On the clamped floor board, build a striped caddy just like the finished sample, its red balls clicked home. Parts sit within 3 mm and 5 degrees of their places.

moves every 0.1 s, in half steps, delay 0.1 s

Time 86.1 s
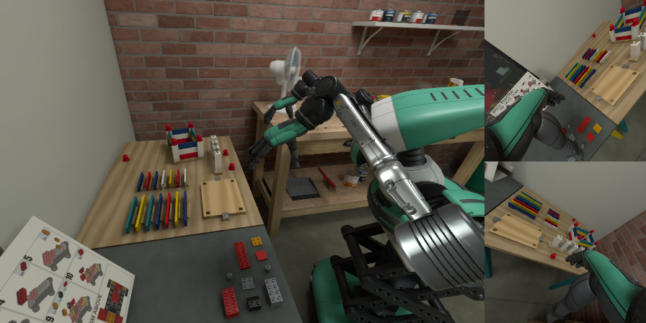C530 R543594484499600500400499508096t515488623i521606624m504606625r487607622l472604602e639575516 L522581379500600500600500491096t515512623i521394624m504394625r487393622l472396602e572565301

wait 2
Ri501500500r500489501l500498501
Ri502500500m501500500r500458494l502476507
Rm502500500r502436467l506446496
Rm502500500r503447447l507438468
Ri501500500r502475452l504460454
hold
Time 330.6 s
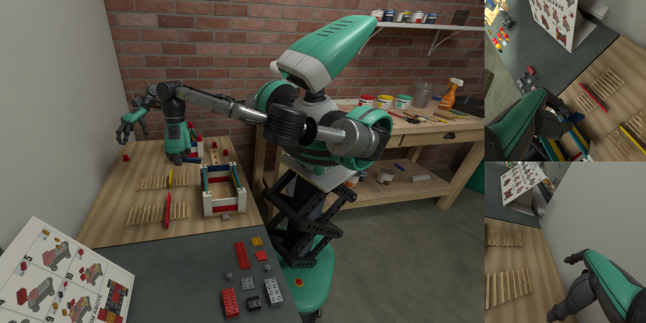C530 R387608467490598485448482417096t515488623i523602626m506606625r490540566l479539560e473589532 L447598412497587549490451587003t515463625i523447626m506444625r490457556l478458551e526554383

L513500500497526509500
L522502499495540513500
L528508499495552515500
L532512500492558516500e532494437
L532514500492560516500e533496441
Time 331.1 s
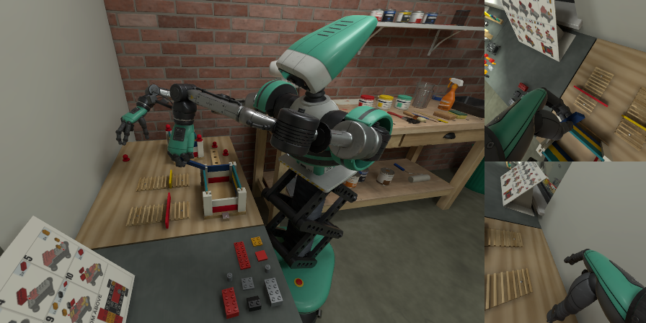C530 R387608467490598485448482417096t515488623i523602626m506606625r490540566l479539560e473589532 L452600412505589545525455586003t515463625i523447626m506444625r490457556l478458551e530554372

L532512500492560516500e534502444
R500498500 L532512500492560516500e535506447
L534512501494560519500e537508447
L534516501494558517500e536514451
L534514501492558516500e536512455
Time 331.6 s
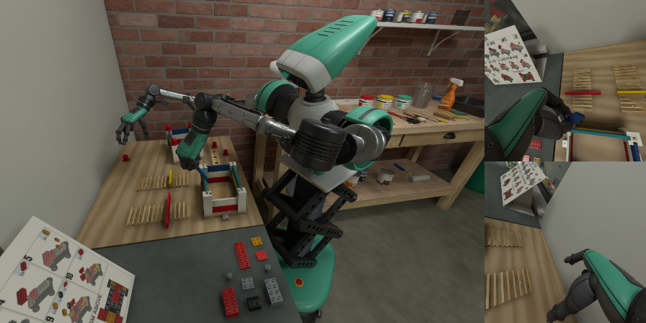C530 R387608467490598485448482417096t515488623i523602626m506606625r490540566l479539560e473589532 L462604412513594532578471555003t515463625i523447626m506444625r490457556l478458551e542555354

L534512501492560516500
L534514501492560516500
L534514501494560517500
L534514501494560517500
L534514501492560516500e539520467
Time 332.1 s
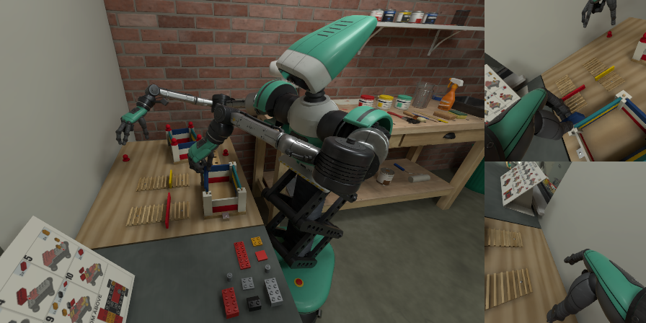C530 R387608467490598485448482417096t515488623i523602626m506606625r490540566l479539560e473589532 L471608412511598518599488504003t515463625i523447626m506444625r490457556l478458551e552561343

L534514501492560518500t504482494i498512495m500505498e540518469
L534514501494560517500e539524471
L536514500494560517500e538524475
L536516500492560516500
L536516500492560516500
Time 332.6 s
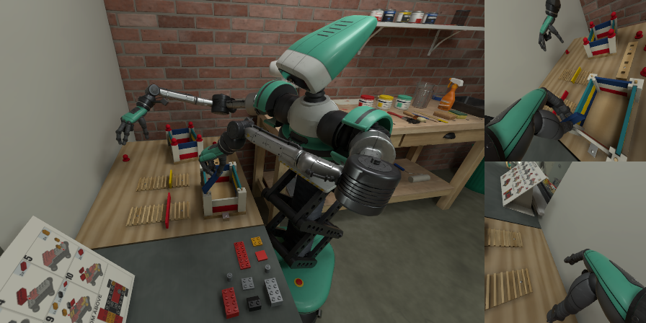C530 R387608467490598485448482417096t515488623i523602626m506606625r490540566l479539560e473589532 L480612411502600508589501455003t515463625i524447626m506444626r490457556l478458551e560565337

L536516500492560516500
L534516499492560516500
L534516499494560517500
L532516500494558517500
L528518499493552514500
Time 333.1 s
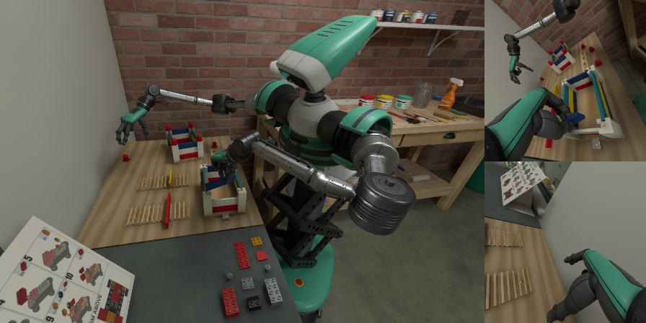C530 R387608467490598485448482417096t515488623i523602626m506606625r490540566l479539560e473589532 L489616411489599503551509414003t515463625i524447626m506444626r490457556l478458551e568573333

L520524498495536509500e507514498
L513528500499518504500
L506518500
hold
hold
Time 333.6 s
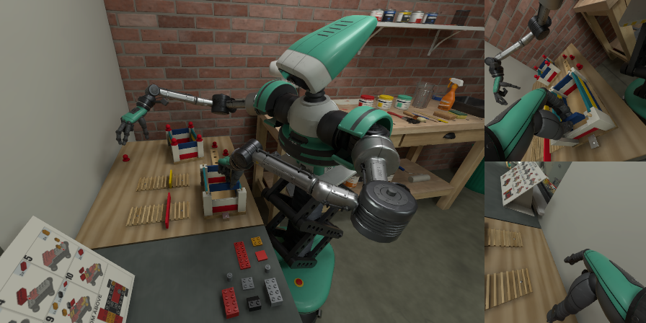C530 R387608467490598485448482417096t515488623i523602626m506606625r490540566l479539560e473589532 L492622411483599504530509405003t515463625i524447626m506444626r490457556l478458551e570578333

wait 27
Lt505483494
hold
hold
hold
hold
hold
hold
hold
hold
hold
hold
hold
hold
hold
hold
hold
hold
hold
hold
hold
hold
hold
hold
hold
L500502500
L500504500497498501500
L501506503
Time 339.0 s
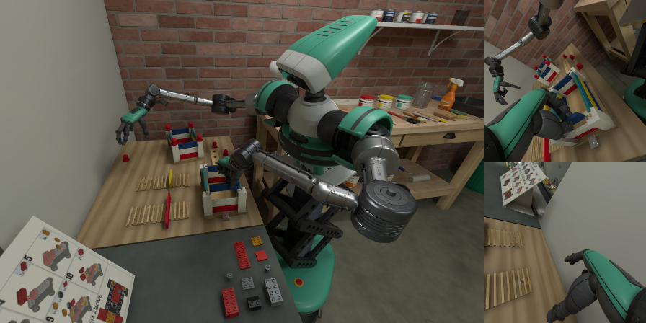C530 R387608467490598485448482417096t515488623i523603625m506606625r490540566l479539560e473589532 L492622411483599504530509405003t515464625i524447626m506444626r490457556l478458551e570578333

L503506503499498502500
L502506501499498502500
L501508498
L500510500
L500510500
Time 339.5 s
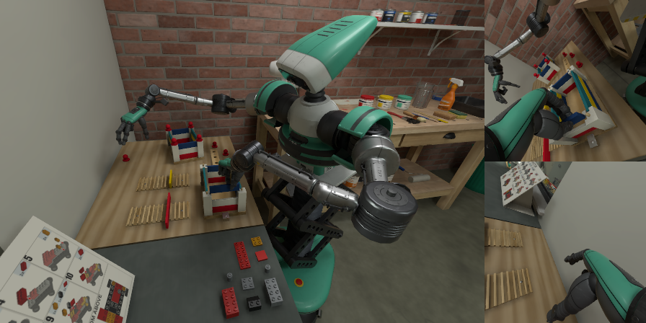C530 R387608467490598485448482417096t515488623i524604625m506606625r490540566l479539560e473589532 L492624411482598502531508405003t515464625i524447626m506444626r490457556l478458551e570578333

L500508500
L500506500
L500504500
hold
hold
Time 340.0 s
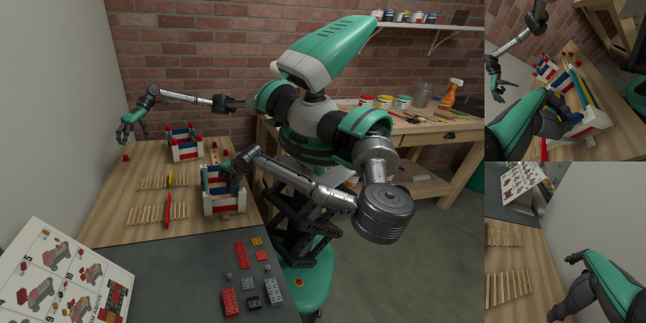C530 R387608467490598485448482417096t515488623i524604625m506606625r490540566l479539560e473589532 L492626411482598502531508405003t515464625i524447626m506444626r490457556l478458551e570579333

hold
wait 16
L502514501
L502528501
L503528499
L501522498
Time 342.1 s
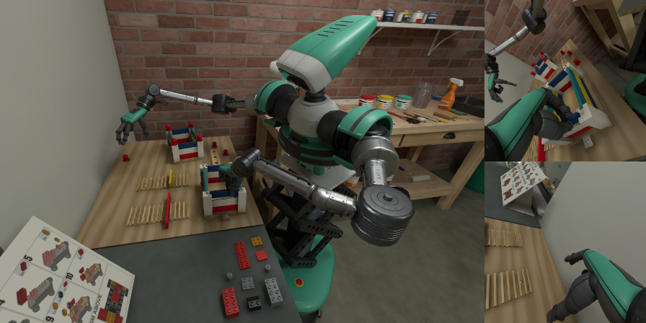C530 R387608467490598485448482417096t515488623i524604625m506606625r490540566l479539560e473589532 L493631411482598503531508405003t515464625i524447626m506444626r490457556l478458551e571581333

L500512500
hold
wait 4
Lt503490497i499507497m499504498
L500498500t500498500i500501500m500501500
Lt500501500i500499500m500499500
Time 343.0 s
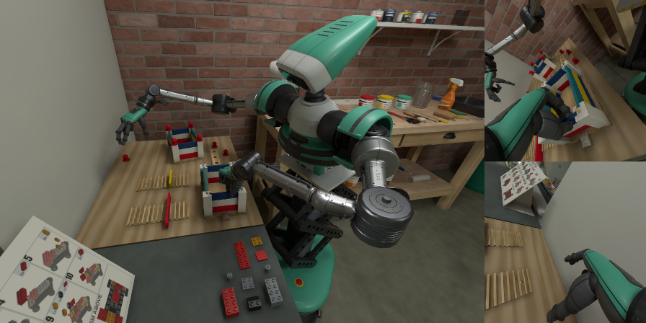C530 R387608467490598485448482417096t515488623i524604625m506606625r490540566l479539560e473589532 L492632411482598502531508405004t515464625i524447625m506444626r490457556l478458551e571582333

Lt500501500i499498500m500498500
Lt500502500i499498500m500497500
L502496501i500497500m500497500
L503476499500498500500t500505500i500493500m500495500r500502502l500501502
L506454489500496500500t500503499r500501503l500501503e513474492
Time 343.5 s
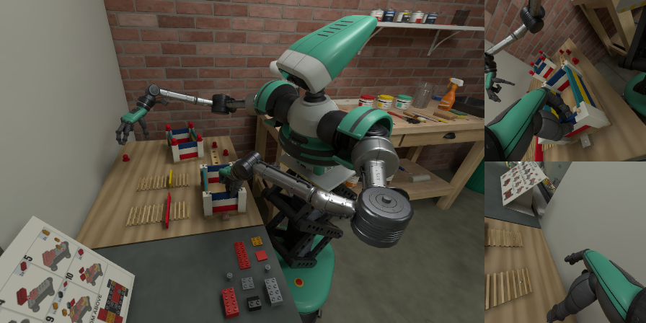C530 R387608467490598485448482417096t515488623i524604625m506606625r490540566l479539560e473589532 L493632411482598502531508405009t515467625i523444626m506441626r490457556l478458551e571582333

L524448460502482501500r500502507l501503504
L541452429503468503500t500500499l501501505
L551454412505460504500
L555456407506458502500r500500502l500500503
L555456407506458502500r500500502
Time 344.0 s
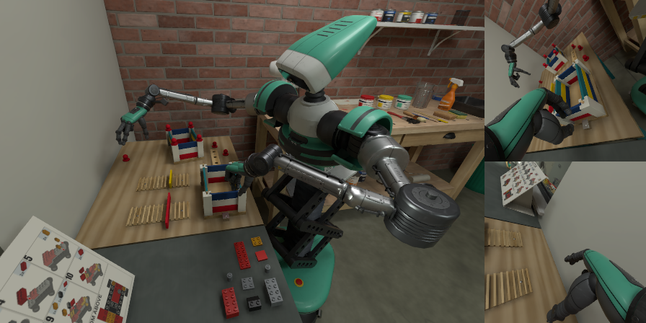C530 R387608467490598485448482417096t515488623i524604625m506606625r490540566l479539560e473589532 L500619398480598501550511414017t515469624i524438626m506437626r490460563l479461557e589576329

L553454406506458502500r500500502l500500502
L553454406506458502500r500500502
L555454407506458502500r500500502
L557454407506458502500l501500501
L559452408506458502500
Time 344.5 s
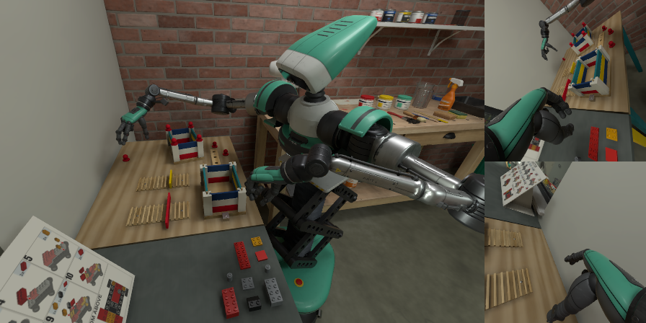C530 R387608467490598485448482417096t515488623i524604625m506606625r490540566l479539560e473589532 L516605370477597498581518445017t515469624i524438626m506437626r490460566l478460559e630571338

L562452411506456502500e586502557
L565450415506456502500e575508559
L568450420506456502500e565512558
L571450421506454502500
L575446424508450503500
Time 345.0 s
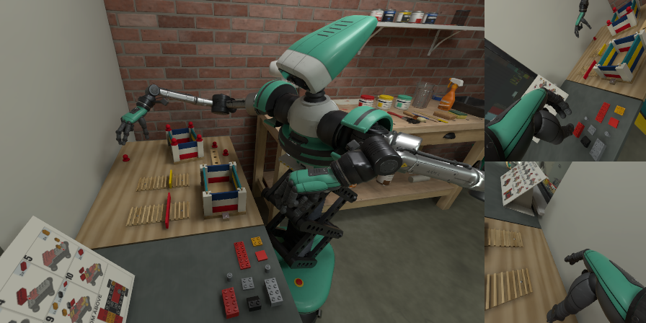C530 R387608467490598485448482417096t515488623i524604625m506606625r490540566l479539560e473589532 L532593349476597494595522479017t515469624i524438626m506437626r490460566l479461560e647573351

L579446430508448503500
L580446432508448503500
L581446437506450502500
L578448444506452502500e521506537
L574454451506456502500e514504528
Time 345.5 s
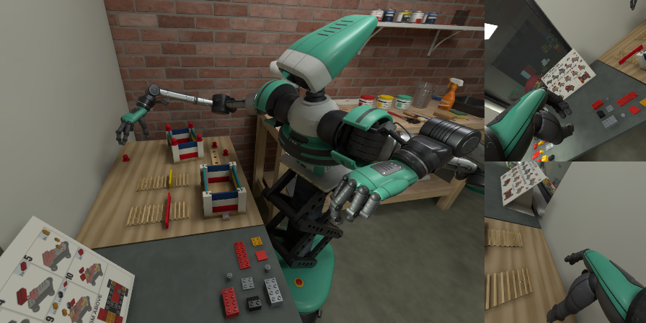C530 R387608467490598485448482417096t515488623i524604625m506606625r490540566l479539560e474589532 L553579329477597489593526526017t515469624i524438626m506437626r490460566l479461560e659574366

L557464463506466502500
L538474475504478501500
L519486488500488500500
hold
hold
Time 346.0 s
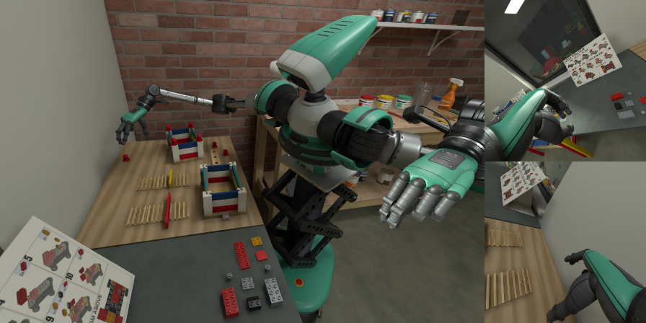C530 R387608467490598485448482417096t515488623i524604625m506606625r490540566l479539560e473589532 L566571321478597487582526552017t515469624i524438626m506437626r490460566l479461560e661574372

hold
hold
hold
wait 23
R490508511500512500500t500510502i500495501m500495500
R481518523500526500500t500516502i500490501m500489500
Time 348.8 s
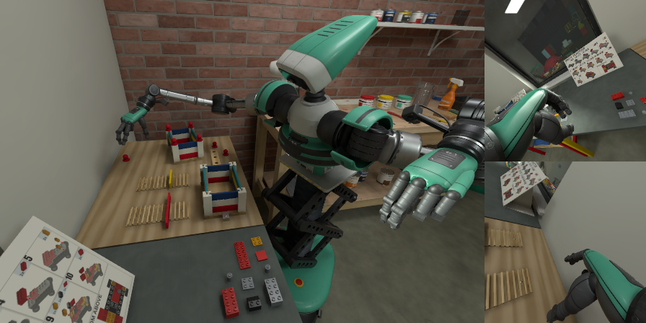C530 R387608467490598485448482417096t515488623i524604625m506606625r490540566l479539560e473589532 L566570321478597486582526552017t515469624i524438626m506437626r490460566l479461560e661574371

R476522528498534499500t500516501i500489500m500488500
R475524530499536502500t500511500i500494499m500488500
R474524531499538502500t500510500i500494499m500488500
R474524531500538500500t500512500i500490500m500488500
R473524531500538500500t500514500i500489500m500488500
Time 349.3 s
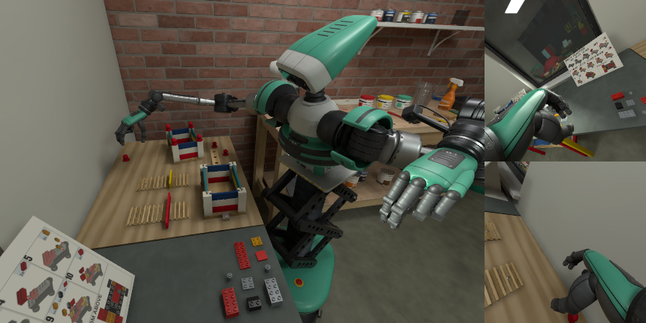C530 R380614474486598488425481437069t515507625i523591626m506590625r490540566l479539560e476589536 L566570321478597486582526552017t515469624i524438626m506437626r490460566l479461560e661574371

R473524531502538501500i500489500m500488500
R473524531502538501500t500502500i500489500m500490500
R473524531499538502500t500502500i500495500m500495500e497500497
R473524531499538502500t500502500i500495500m500497500
R474524531502538501500t500506499i500498499m500497499r500500499l500500499
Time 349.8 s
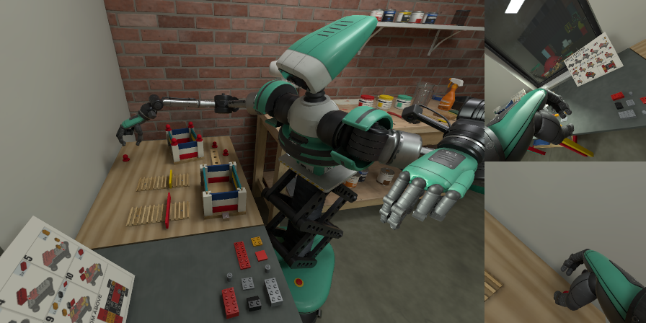C530 R372621484482598493406481471040t515519625i523575626m506574625r490540566l479539560e476590536 L566571321478597486582526552017t515469624i524438626m506437626r490460566l479461560e661574371

R473526529502536501500t500501500i500498500m500499500r500501500
R473526529500536500500
R473526529500538500500
R473526529502538501500
R472526526502538501500
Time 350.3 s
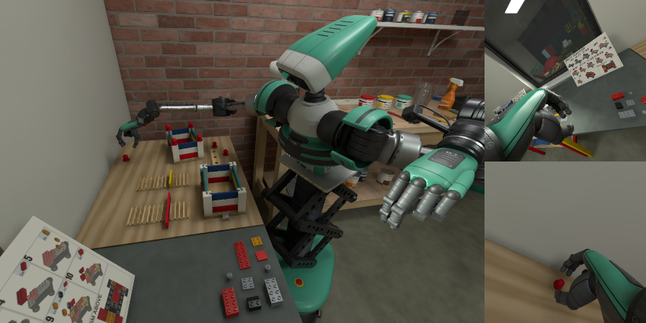C530 R365628491482598499402482502036t515521625i523573626m506572625r490541566l479539559e474593531 L566570321478597486582526552017t515469624i524438626m506437626r490460566l479461560e661574371

R473528524502536501500r500499500
R474528521502528501500
R477526518500516500500
R478526514
R476528513
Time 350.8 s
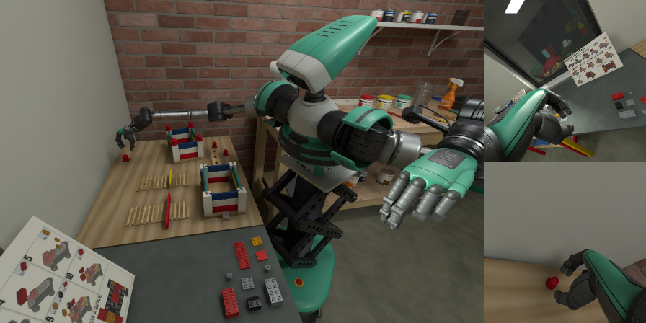C530 R357636498483598504406482529036t515521625i523573626m506572625r490540566l479539559e469596518 L566571320478597486582526552017t515469624i524438626m506437626r490460566l479461560e661574371

R477528511501500503500
R480526508
R488514504
hold
hold
